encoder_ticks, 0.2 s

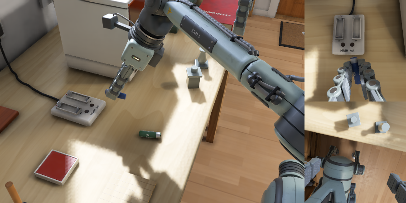R joints 152 20 -121 79 -34 100 -132, 475 -80 1079, 0 0 -100, 0 -100 0, 116. L joints 130 20 -121 72 108 -74 56, 712 121 959, 44 8 -89, 19 -98 0, 13. Torso joints 198. Camera 440 620 1433, 25 -70 -67, -94 -35 1
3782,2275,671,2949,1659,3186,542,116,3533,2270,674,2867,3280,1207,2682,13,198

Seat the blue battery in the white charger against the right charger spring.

3781,2276,671,2951,1658,3184,543,116,3482,2260,695,2787,3256,1259,2557,0,199
